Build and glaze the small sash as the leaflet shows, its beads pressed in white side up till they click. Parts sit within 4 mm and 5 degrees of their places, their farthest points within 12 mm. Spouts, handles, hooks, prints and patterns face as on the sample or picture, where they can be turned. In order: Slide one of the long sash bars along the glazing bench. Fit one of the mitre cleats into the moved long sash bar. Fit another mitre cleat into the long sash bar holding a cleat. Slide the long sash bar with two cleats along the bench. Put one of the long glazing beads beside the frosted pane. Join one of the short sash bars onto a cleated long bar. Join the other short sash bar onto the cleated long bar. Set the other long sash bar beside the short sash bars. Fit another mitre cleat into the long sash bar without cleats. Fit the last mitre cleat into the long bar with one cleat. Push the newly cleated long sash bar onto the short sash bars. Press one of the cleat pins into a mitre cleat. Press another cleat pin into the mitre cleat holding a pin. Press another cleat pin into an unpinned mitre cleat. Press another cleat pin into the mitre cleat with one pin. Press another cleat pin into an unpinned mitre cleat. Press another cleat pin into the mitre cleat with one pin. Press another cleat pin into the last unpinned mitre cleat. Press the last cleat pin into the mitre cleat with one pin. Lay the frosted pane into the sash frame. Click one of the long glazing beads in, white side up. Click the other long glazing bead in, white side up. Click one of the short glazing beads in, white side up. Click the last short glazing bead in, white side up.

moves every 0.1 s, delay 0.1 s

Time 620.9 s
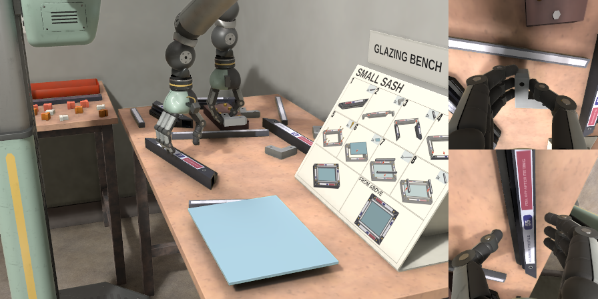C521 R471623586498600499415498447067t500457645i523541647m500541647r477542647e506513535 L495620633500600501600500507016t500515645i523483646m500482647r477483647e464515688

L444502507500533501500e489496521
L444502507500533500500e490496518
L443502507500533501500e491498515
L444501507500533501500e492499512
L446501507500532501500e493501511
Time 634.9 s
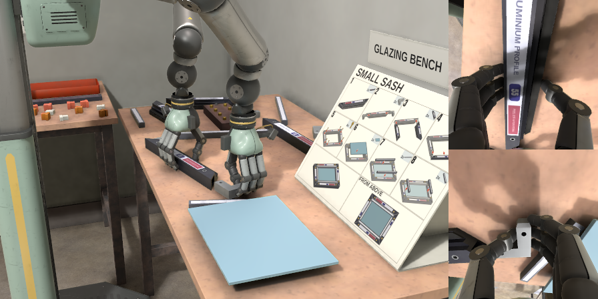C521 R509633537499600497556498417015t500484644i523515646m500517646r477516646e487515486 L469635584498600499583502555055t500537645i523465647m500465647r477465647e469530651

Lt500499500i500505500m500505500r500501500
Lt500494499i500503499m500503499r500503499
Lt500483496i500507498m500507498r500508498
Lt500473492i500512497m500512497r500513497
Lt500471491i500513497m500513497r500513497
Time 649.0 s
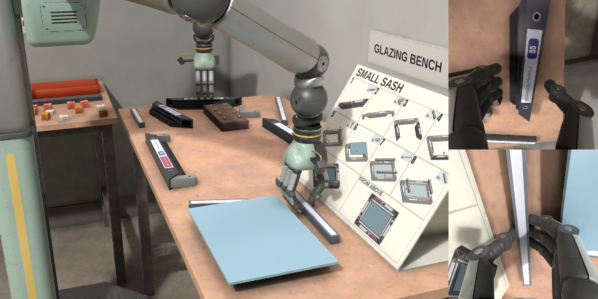C521 R542633515500600500403500474015t500482644i523515646m500515646r477515646e487520486 L480625725500600501499499600068t500544645i523458647m500459646r477459646e419510733

R499498500
R499496500i500501500m500501500r500501500 L499500500
R499490500t500499500i500501500m500501500r500501500 L496506499500499500500
R499482500t500497500i500503500m500503500r500503500 L494512498501499501500
R499476500 L495518499
R499473499t500499500i500501500 L497520500t500499500i500502500m500502500r500502500
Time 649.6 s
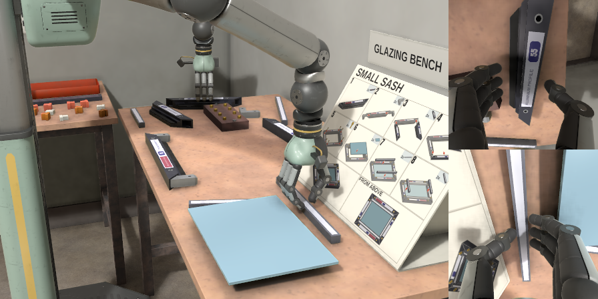C521 R542629515501600500403501474020t500480645i523518646m500518647r477517647e486518485 L479628725499600502498498600068t500544645i523458647m500459646r477459646e420512732

R499477500t500496500i500504500m500504500r500505500 L498516500t500498500i500501500m500501500r500501500
R499485500t500493500i500507500m500507500r500508500 L500510500t500493499i500504500m500504500r500504500
R499493500t500490500i500510500m500510500r500510500 L499506500t500498500i500503500m500503500r500503500
R499497500t500489500i500511500m500511500r500510500 L499502500t500496500i500505500m500505500r500505500
Rr500507500 L499501500t500495500i500505500m500505500r500505500
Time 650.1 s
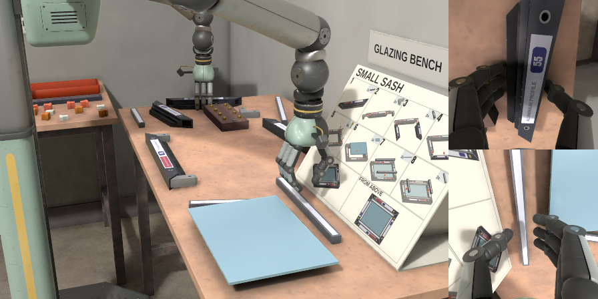C521 R542619515500600500403501474035t500473645i523525646m500525647r477526647e484515483 L479635725499600502498498600061t500540645i523461647m500461647r477461646e422516731

Li500505500m500505500
Rt500498500 Lt500495500i500505500m500505500r500505500
Lt500501500i500505500m500505500r500505500
Li500505500m500505500r500505500
Li500500499m500499500r500505500
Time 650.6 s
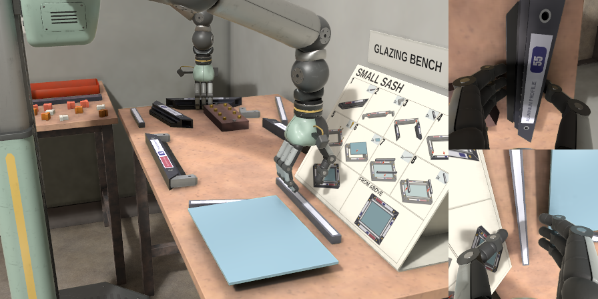C521 R542619515500600500403500474050t500466645i523533646m500533647r477532647e484515483 L479636724499600502498498600053t500537645i523467647m500467647r477466646e422516731

Li500499500m500499500r500505500
Lr500505500
Lt500492499i500504500m500504500r500503500
Lt500481496i500510498m500510498r500508498
R499499501 Lt500472492i500515497m500514497r500514497
Lm500514497r500515497
Lt500473492i500516497m500516497r500516497
R498499501
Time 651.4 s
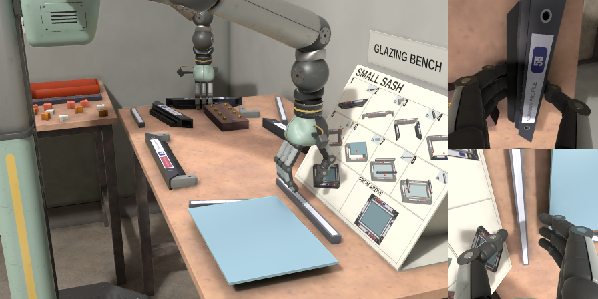C521 R542619515500600500403500474050t500466645i523533646m500533647r477533647e484515483 L479636724499600501499498600049t500535644i523469646m500468646r477468646e422516731

hold
hold
R492498508500500499500 L498499501
R484497517500500498500 L498496501
R474496526501500497500 L498487501
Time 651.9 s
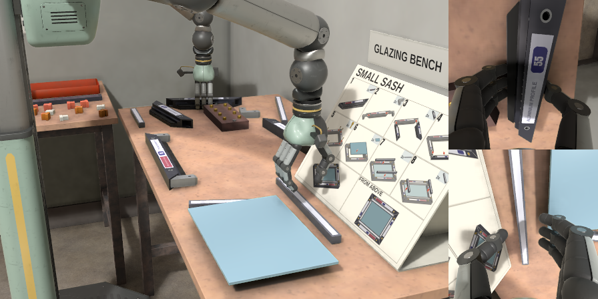C521 R541619516501600500403501474050t500466645i523533646m500533647r477533647e484515482 L479636724499600501498499600049t500535644i523469647m500469646r477469646e422516731

R465496534501499497500 L499477500
R461495538501499496500e498499498 L499469499
R461496539502499496500e501498501 L499466499
R463496539502500496500 L499472500
R463496539502500496500 L499481500
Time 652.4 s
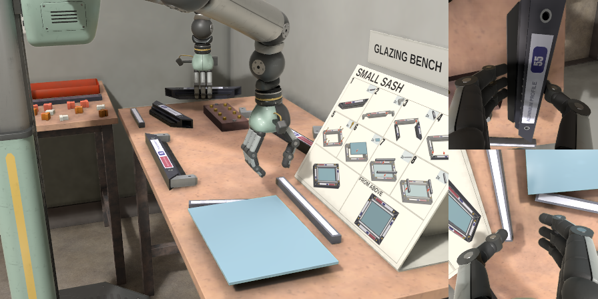C521 R524617535508600502404508473050t500466645i523533646m500533647r477533647e481514479 L479624725499600502498498600049t500535644i523469647m500469647r477469646e418510733

R462496539502499496500 L500490500
R462496539502499497500
R463496538501499497500 L499498499
R462496538501499496500e524504531
R462496538502500496500
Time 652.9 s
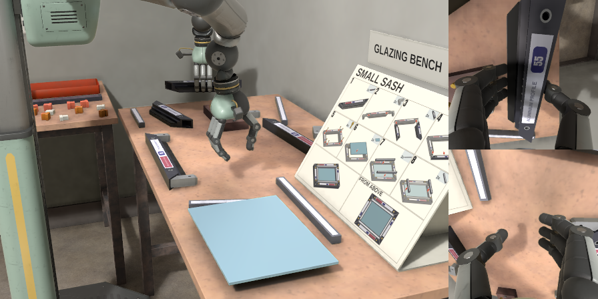C521 R504615557515599504405515472050t500466645i523533646m500533647r477533647e487517486 L479619725499600502498498600049t500535644i523469647m500469647r477469646e417508734

R462496539502500496500e529502549
R462496539502500496500e532491566
R463496538501499496500e532485578 L499498500
R464496537501499497500e523484587
R464496536501500497500e513488591 Le504497500
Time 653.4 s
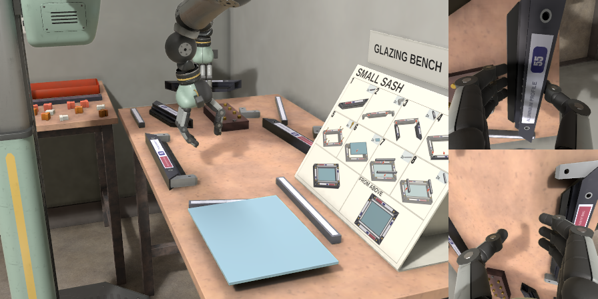C521 R484614578523597507407524472050t500466645i523533646m500533647r477533647e503515517 L479619725499600502498498600049t500535644i523469647m500469647r477469646e417508734

R468496530501500497500e502487583
R474497525501500497500e494485573
R481499515e493487553
R488498509e494489530
Re497495511
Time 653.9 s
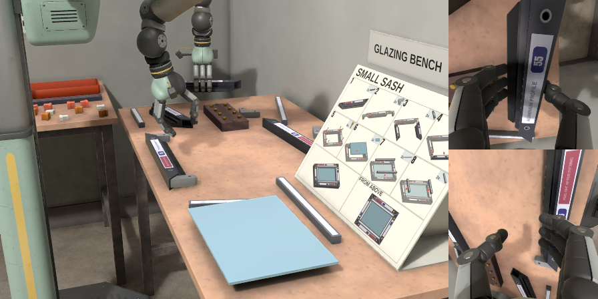C521 R469612595528596508409530472050t500466645i523533646m500533647r477533647e504507560 L479620725499600502498498600049t500535644i523469647m500469647r477469646e417507734

hold
R499500498
hold
hold
hold
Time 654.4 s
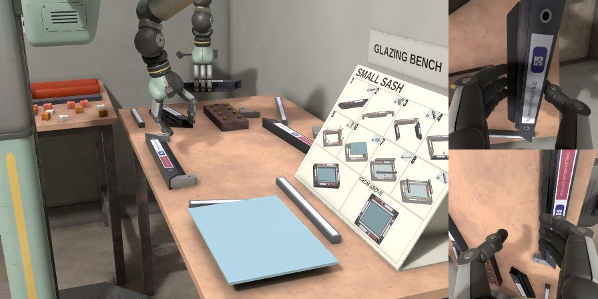C521 R468612596528596508409529472050t500466645i523533646m500533647r477533647e503506563 L479619725499600502498498600049t500535644i523469647m500469647r477469646e417508734

hold
R500500498 L499498499
hold
hold
hold
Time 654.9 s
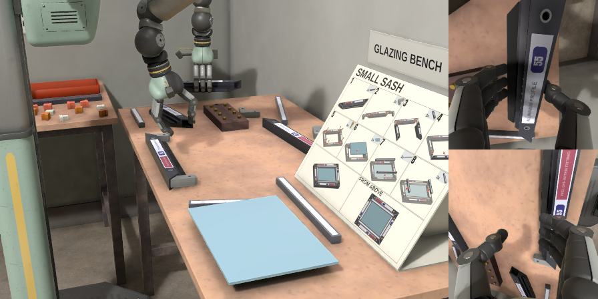C521 R468612596528596508409529472050t500466645i523533646m500533647r477533647e503506563 L479620725499600502498498600049t500535644i523469647m500469647r477469646e417508734

B499497500
B495487500
B491473500
R499499494501500499500 B486459500
R499499492 B483451500
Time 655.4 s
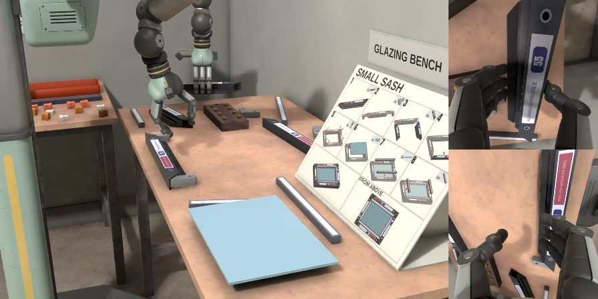C521 R468612591528596508409529472050t500466645i523533646m500533647r477533647e503506556 L478621721499600501498499600049t500535644i523469647m500469647r477469646e417508728

B481446500
B482446500
B484451500
B487461500
B490472500
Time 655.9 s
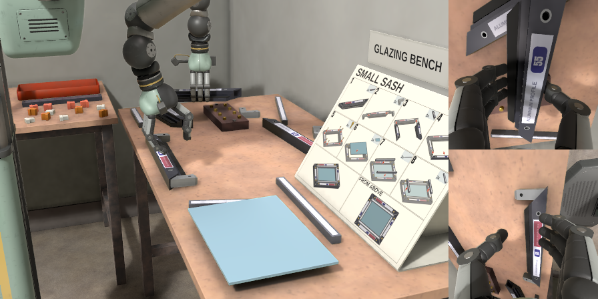C521 R467612559529595509409530472050t500466645i523533646m500533647r477533647e502506528 L478619689499600502498498600049t500535644i523469647m500469647r477469646e416508698

B495485500
hold
hold
hold
hold
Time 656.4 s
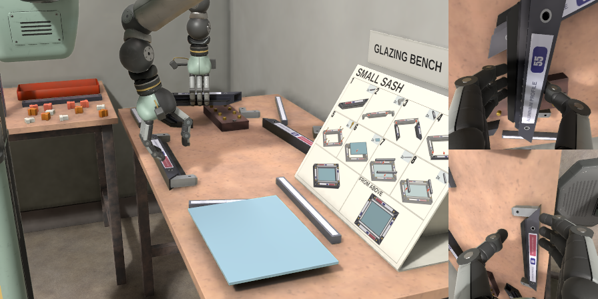C521 R467612552529595509409530472050t500466645i523533646m500533647r477533647e502506519 L477620681499600502498498600049t500535644i523469647m500469647r477469646e416508690

hold
hold
hold
hold
hold
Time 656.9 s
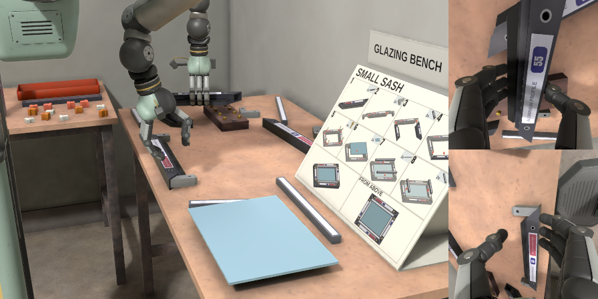C521 R467612551529595509409530472050t500466645i523533646m500533647r477533647e502506519 L477619681499600502498498600049t500535644i523469647m500469647r477469646e416508690

L500498497500501500500
L502497488500507500500
L506497477500515500500
L511498464501524500500
L514499453501533500500
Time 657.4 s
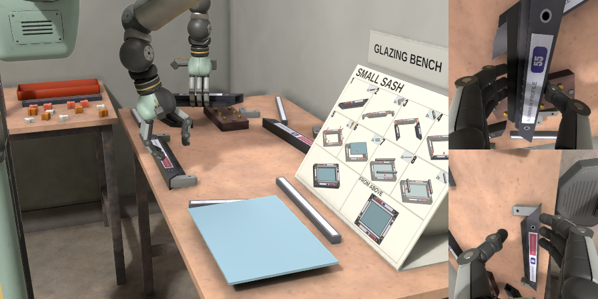C521 R467612552529595509409530472050t500466645i523533646m500533647r477533647e502506520 L479620677499600502509498600049t500535644i523469647m500469647r477469646e418507689

L515499450500536500500e530496484
L516498448500537500500e533494481
L516498448500536500500e533496479
L515499448500536500500e533498476
L515499447500537500500e534498472
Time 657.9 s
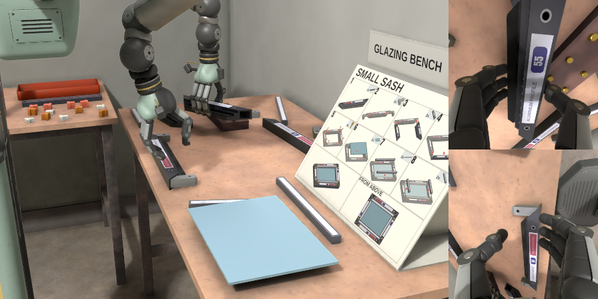C521 R467612552529595509409530472050t500466645i523533646m500533647r477533647e502506520 L488620650501600502568498573049t500535644i523469647m500469647r477469646e434505680

L516498447500536500500e534496469
L516499448500536500500e532497468
L516499449499536500500e531497464
L516498448499536500500
L516498449500536499500
